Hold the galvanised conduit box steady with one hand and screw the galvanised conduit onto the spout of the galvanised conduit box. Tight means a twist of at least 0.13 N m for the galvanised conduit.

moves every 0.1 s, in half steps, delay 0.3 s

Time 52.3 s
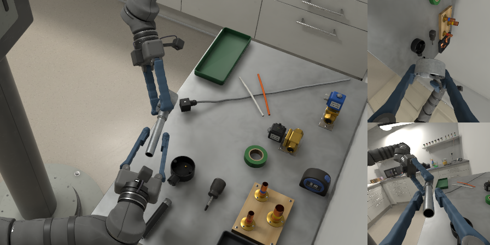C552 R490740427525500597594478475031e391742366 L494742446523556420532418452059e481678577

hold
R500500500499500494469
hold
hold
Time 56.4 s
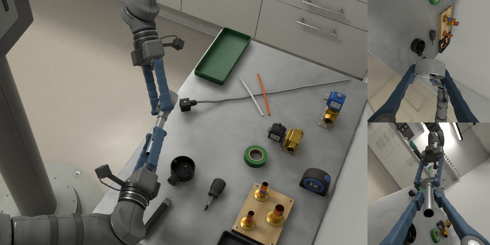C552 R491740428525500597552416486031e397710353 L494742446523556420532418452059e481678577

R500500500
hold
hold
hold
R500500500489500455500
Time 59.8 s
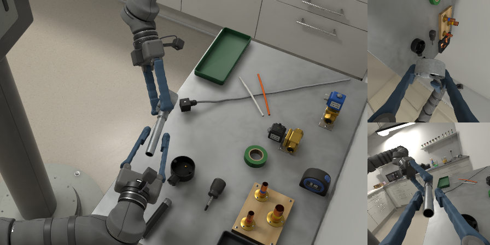C552 R490740428525500597597499475031e391741366 L494742446523556420532418452059e481678577

R500500500496500478500
R500500500499500494469
hold
hold
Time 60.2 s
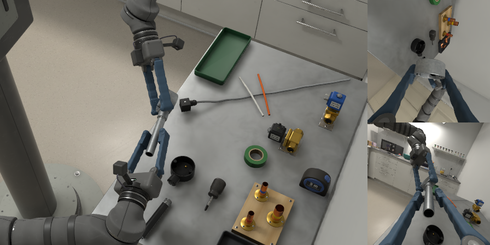C552 R491740428525500597582447479031e391743367 L494742446523556420532418452059e481678577

hold
hold
hold
R500500500502500508500
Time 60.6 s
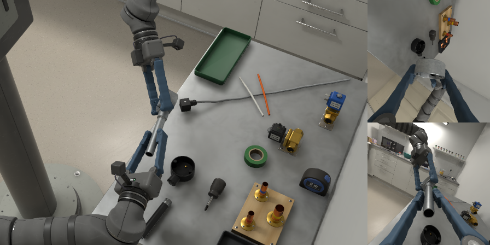C552 R491740428525500597582446479018e391743367 L493742446523556420532418452059e481678577

R500500500511500545500
R500500500523500589500
R500500500530500625500
R500500500533500640500
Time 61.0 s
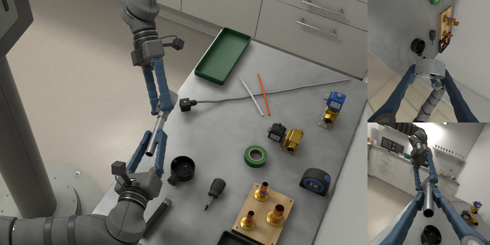C552 R491740428525500597587457477018e391743367 L494742446523556420532418452059e481678577

R500500500534500644500
R500500500536500644500
R500500500536500644500
R500500500534500644500
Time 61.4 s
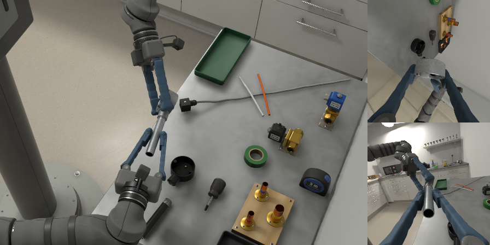C552 R491740428525500597594524476018e391740365 L494742446523556420532418452059e481678577

R500500500534500644500
R500500500534500646500
R500500500534500646500
R500500500534500646500
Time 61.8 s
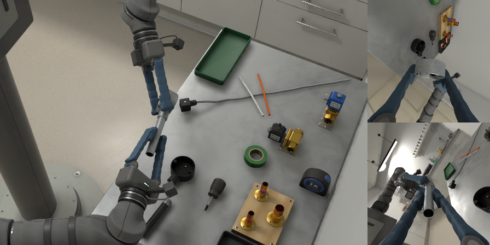C552 R491740428525500597537592491018e391737362 L494742446523556420532418452059e481678577

R500500500534500644500
R500500500536500644500e507466482
R500500500536498644500
R500500500536498646500
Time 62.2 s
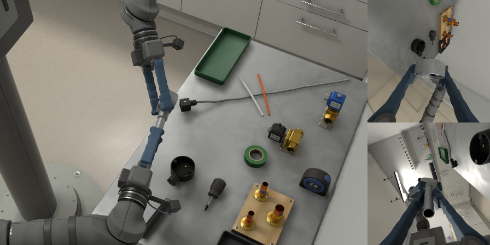C552 R491740428525500597468594509018e391733360 L494742446523556420532418452059e481678577

R500500500534498646500
R500500500534498646500
R500500500534498644500
R500500500534500644500
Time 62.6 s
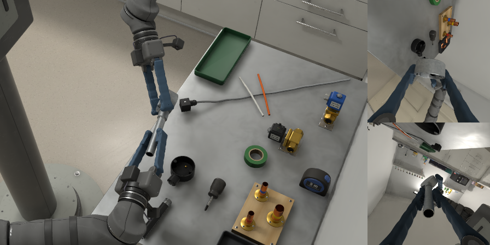C552 R491740428525499597411538524018e392727357 L494742446523556421532418452059e481678577

R500500500534498644500
R500500500534498646500
R500500500536498646500
R498500500536498646500
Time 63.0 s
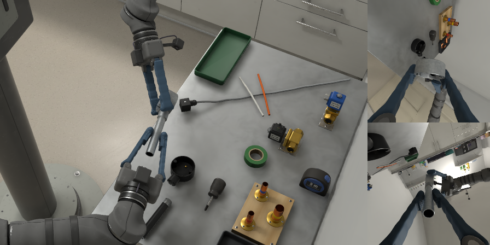C552 R491740428526500597413457523018e393722355 L493742446523556420532418452059e482678577

R498500500536500644500
R500500500534498644500
R500500500536498644500
R500500500535498638513
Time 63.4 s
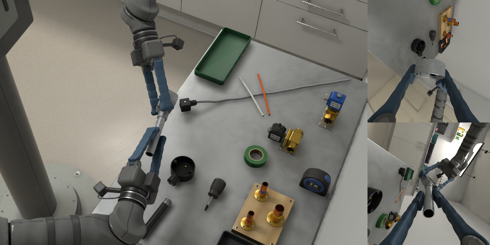C552 R491740428525500597473404507018e395716354 L493742446523556421532418452059e481677577

R500500500525500599500
R500498500514500556500
hold
R500500500
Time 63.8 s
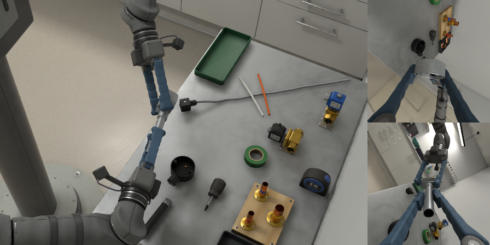C552 R491740428525500597546412488023e397711353 L493742446523556420532418452059e481678577

hold
hold
R500500500488500453500
R500500500477500409500
R500500500469500372500
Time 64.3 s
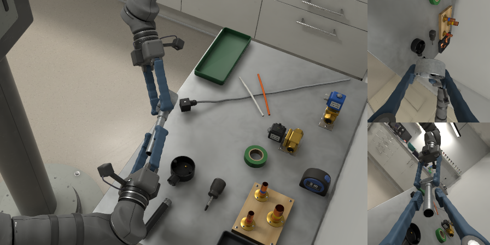C552 R491740428525500597554417486031e397710353 L494742446523556420532418452059e481678577

R500500500465500360500
R500500500466500356500
R500500500466502356500
R500500500466500356500
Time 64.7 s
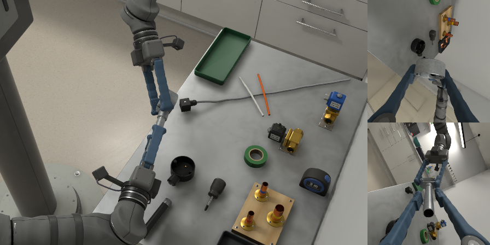C552 R491740428525500597499400500031e396715354 L494742446523556420532418452059e481678577

R500500500464502356500
R500500500464500354500
R498500500464500354500
R500500500466500356500
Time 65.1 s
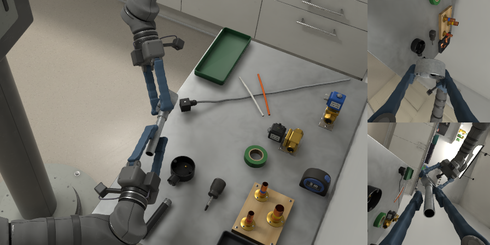C552 R491740428525500597428433519031e394721355 L494742446523556420532418452059e481678577

R500500500466500356500e494526509
R500500500466500356500
R500500500466500356500
R500500500466502356500
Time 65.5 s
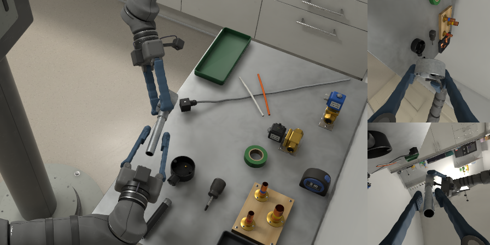C552 R491740428525500597404511525031e392726357 L494742446523556420532418452059e481678577

R500500500466502356500
R500500500464502354500
R500500500464500354500
R500500500464500354500
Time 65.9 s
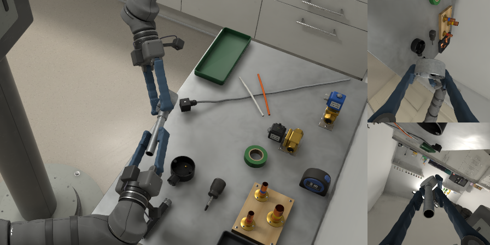C552 R491740428525500597435574517031e392731359 L494742446523556420532418452059e481678577

R500500500466500356500
R500500500466500356500
R500500500466500356500
R500500502464500354500
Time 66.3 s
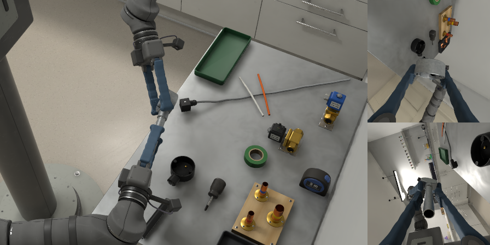C552 R491740428525500597521598495031e391735361 L494742446523556420532418452059e481678577

R500500500464500356500
R500500500466500356500
R500500500466500356500
R500500500466500354500
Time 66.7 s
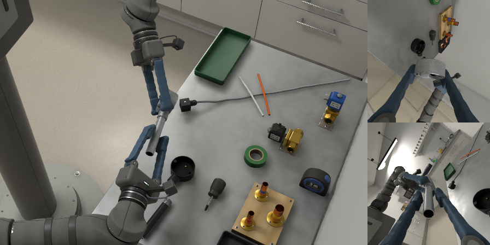C552 R491740428525500597584550478031e391739364 L494742446523556420532418452059e481678577

R500500500467500362500
R498500502475500401500
R500500502487500446500
R500500500
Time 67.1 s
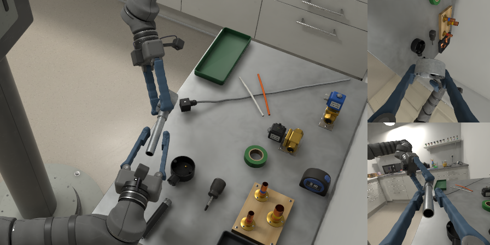C552 R491740428525500597595479475031e391742367 L493742446523556420532418452059e481678577

R500500500499500494469
hold
hold
hold
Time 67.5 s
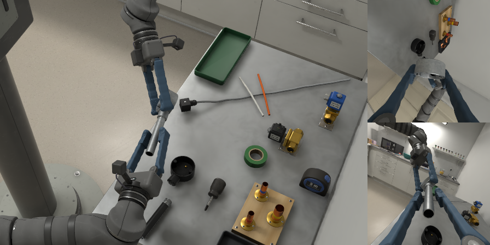C552 R491740428525500597582447479031e391743367 L494742446523556420532418452059e481678577

hold
hold
R500500500502500508500
R500500500511500545500
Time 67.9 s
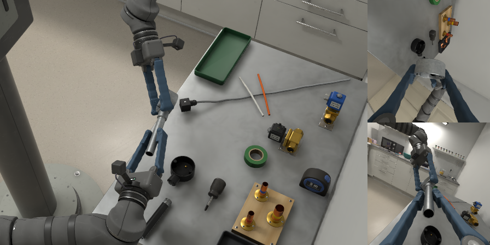C552 R491740428525500597582447479018e391743367 L493742446523556420532418452059e481678577

R500500500523500589500
R500500500529500623500
R500500500533500638500
R500500500534500644500
R500500500536500644500
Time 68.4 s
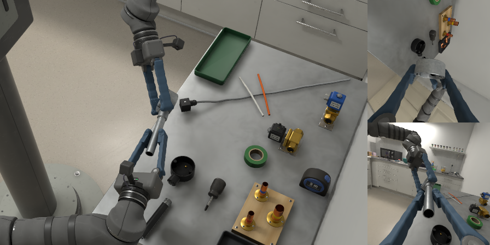C552 R491740428525500597597493475018e391742366 L494742446523556420532418452059e481678577

R500500500536500644500
R500500500534500644500
R500500500534498646500
R500500500534498646500
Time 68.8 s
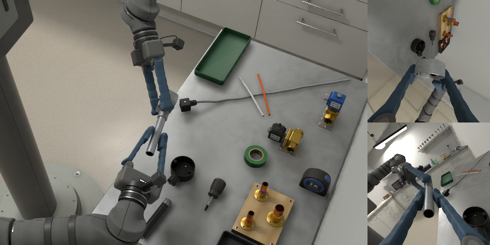C552 R491740428525499597577561480018e391739364 L494742446523556420532418452059e481678577

R500500500534500646500
R500500500534500644500
R500500500534500644500
R500500500536500646500e504466481
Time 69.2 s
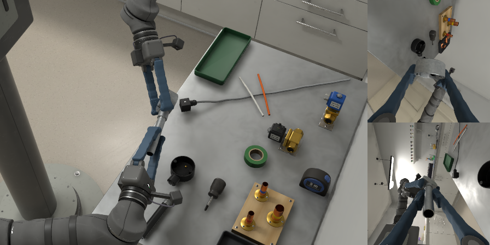C552 R491740428525500597507600498018e391735361 L494742446523556420532418452059e481678577

R500500500534500646500
R500500500534500646500
R500500500534498644500
R500500500536500644500
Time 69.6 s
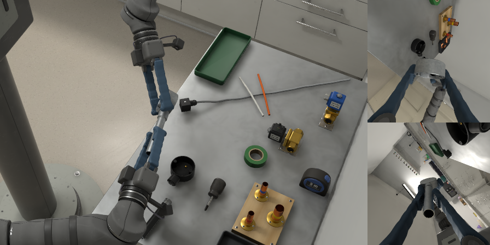C552 R491740428525499597433572518018e392730359 L494742446523556420532418452059e481678577

R500500500536500644500
R500500500534500646500
R500500500534498646500
R500500500536498646500
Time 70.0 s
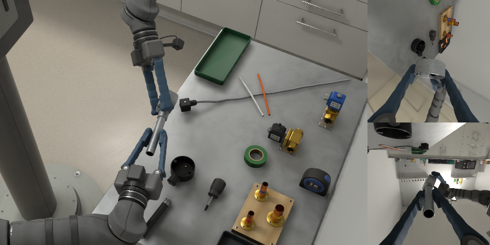C552 R491740428526500597403497526018e392725356 L494742446523556420532418452059e481678577

R500500500536498644500
R500500500536500644500
R500500500534498644500
R500500500534498646500
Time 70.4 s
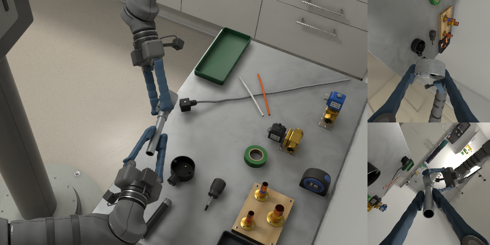C552 R491740428525500597445417514018e394720355 L493742446523556420532418452059e481678577

R500500500536498646500
R500500500535500638513e517456494
R500500500525500599500
R500500500513500554500
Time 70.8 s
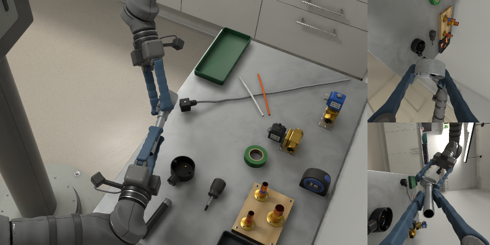C552 R491740428525500597523403494018e396714354 L494742446523556420532418452059e481678577

hold
hold
hold
hold
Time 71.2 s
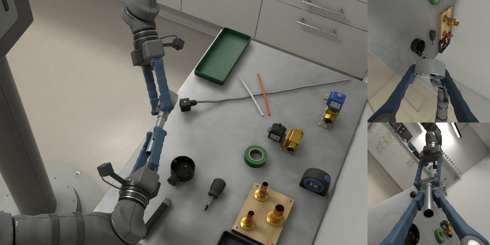C552 R491740428525500597553417486031e398709353 L494742446523556420532418452059e481678577

hold
R500500500489500455500
R500500500477500411500
R500500500469500372500
R500500498465500360500
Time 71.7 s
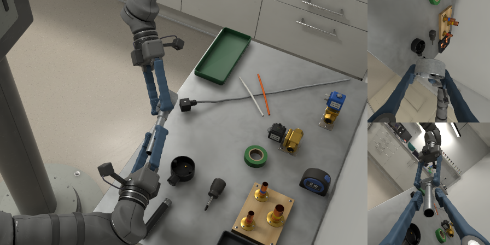C552 R491740428525500597550415487031e398710353 L493742446523556420532418452059e481678577

R500500500464500356500
R500500500466500356500
R500500500466500356500
R500500500466500356500
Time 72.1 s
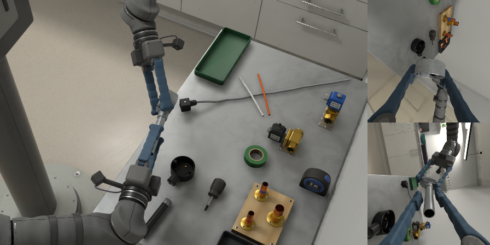C552 R491740428525500597479402505031e396715354 L494742446523556420532418452059e481678577

R500500500466502356500
R500500500466502354500
R500500500466502354500
R500498500464500354500
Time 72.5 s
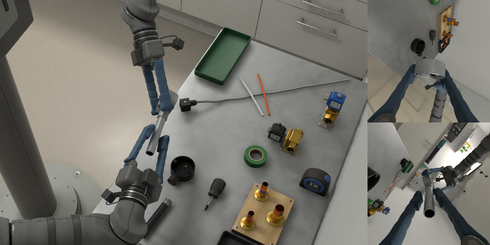C552 R491740428525500597416450521031e394721355 L494742446523556420532418452059e481678577

R500500500464500356500
R500500500464500356500
R500500500466500356500
R500500500466500356500
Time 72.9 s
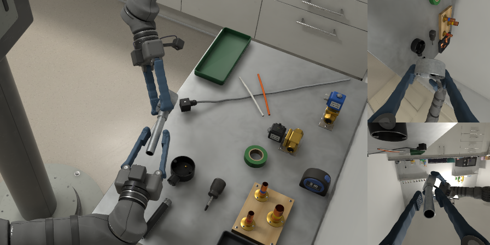C552 R491740428525500597408532524031e392727357 L494742446523556420532418452059e481678577

R500500500466502356500
R500500500466502356500e494522511
R498500500466500356500
R500500500464500354500
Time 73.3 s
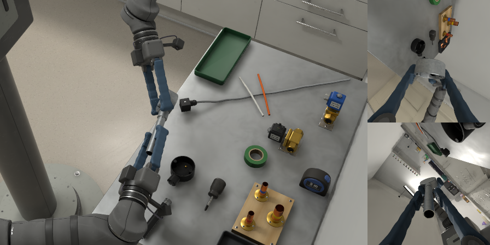C552 R491740428525500597470595508031e392732360 L494742446523556420532418452059e481678577

R500500500464500354500
R500500500466500354500
R500500500466500356500
R500500500466500356500
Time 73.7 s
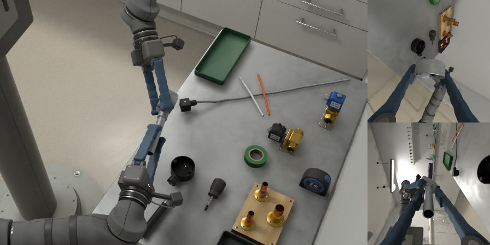C552 R491740428525500597540591490031e391735362 L494742446523556420532418452059e481678577

R500500500466500356500
R500500500466500354500
R500500500466500356500
R500500500467500362500
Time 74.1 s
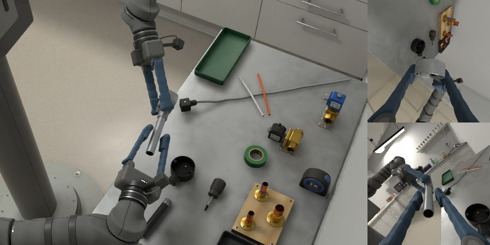C552 R491740428525500597592531476031e391739364 L493742446523556420532418452059e481678577

R500500500475500401500
R500500502486500444500
R500500500
R500500500499500494469
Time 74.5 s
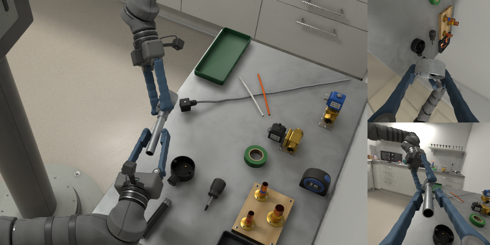C552 R491740428525500597586455478031e391742367 L494742446523556420532418452059e481678577

hold
hold
hold
hold
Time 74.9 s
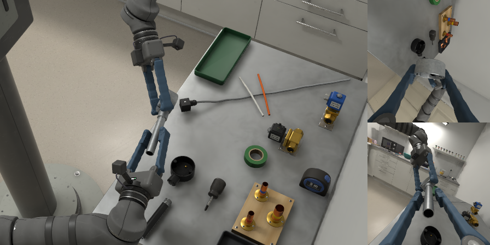C552 R491740428525500597582447479031e391743367 L494742446523556420532418452059e481678577

hold
R500500500502500508500
R500500500511500545500
R500500500521500590500
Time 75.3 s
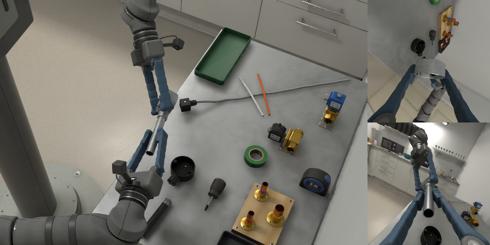C552 R491740428525500597582447479018e391743367 L494742446523556420532418452059e481678577

R500500500530500625500
R500500500533500640500
R500500500534500644500
R500498500534500644500
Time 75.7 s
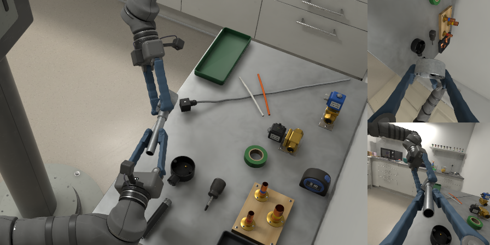C552 R491740428525500597595483475018e391741366 L494742446523556420532418452059e481678577

R500500500534500644500
R500500500534500644500
R500500500534500644500
R500500500534500646500
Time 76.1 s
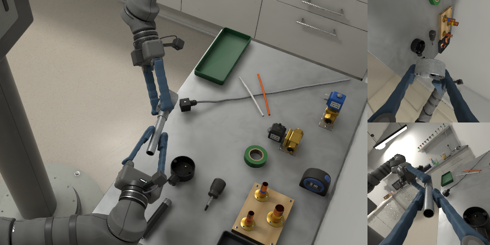C552 R491740428525500597577561480018e391738364 L494742446523556420532418452059e481678577

R500500500534500646500
R500500500534500646500
R500500500534500646500
R500500500534500644500
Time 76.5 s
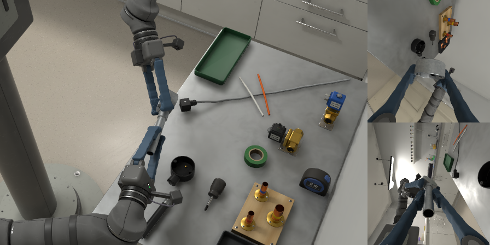C552 R491740428525500597507600498018e391735361 L494742446524556420532418452059e481678577

R500500500536500644500
R500500500536500644500
R500500500536498646500e509462484
R500500500534498646500
